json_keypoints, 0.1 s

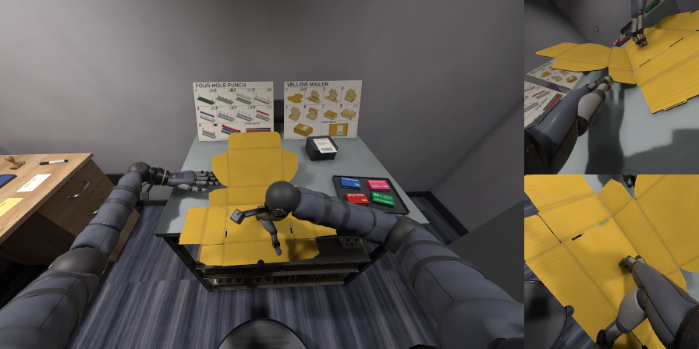R 391 -32 890, -33 -12 -93, 88 31 -36, 96, tips 15 -35 107, 21 128 108, 6 135 107, -12 130 105, -31 124 84. L 601 238 852, 7 -34 -94, -19 92 -34, 30, tips 56 -104 74, 27 -144 97, 5 -153 102, -18 -145 97, -40 -123 85. Base. Head -2 44. Camera 130 -3 1411, 72 -2 -69, -3 -100 0
{"right": {"points": [431.5, -17.0, 1002.5, 340.3, -49.6, 910.9, 442.7, -13.9, 869.7], "thumb": [15.5, -35.3, 106.9], "index": [20.7, 128.4, 107.6], "middle": [5.7, 134.6, 106.6], "ring": [-12.4, 129.9, 105.5], "little": [-30.6, 124.4, 84.3]}, "left": {"points": [592.7, 278.3, 964.7, 596.2, 260.9, 843.4, 605.6, 215.0, 860.5], "thumb": [55.7, -103.5, 74.3], "index": [26.6, -143.7, 97.0], "middle": [4.7, -153.2, 102.4], "ring": [-17.6, -145.1, 97.4], "little": [-39.6, -123.2, 85.3]}, "base": [0.0, 0.0, 0.000], "head": [-0.034, 0.768]}

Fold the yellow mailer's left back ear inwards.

{"right": {"points": [434.8, -16.9, 995.1, 340.5, -50.7, 907.2, 441.2, -15.0, 862.0], "thumb": [15.4, -35.3, 106.9], "index": [20.8, 128.3, 107.7], "middle": [5.2, 134.0, 108.1], "ring": [-12.4, 130.6, 104.7], "little": [-31.4, 125.2, 83.5]}, "left": {"points": [594.6, 279.0, 963.2, 595.4, 261.6, 841.9, 605.1, 215.8, 858.8], "thumb": [56.0, -103.4, 74.4], "index": [26.6, -144.2, 96.7], "middle": [4.6, -153.2, 102.3], "ring": [-17.5, -145.2, 97.1]}}
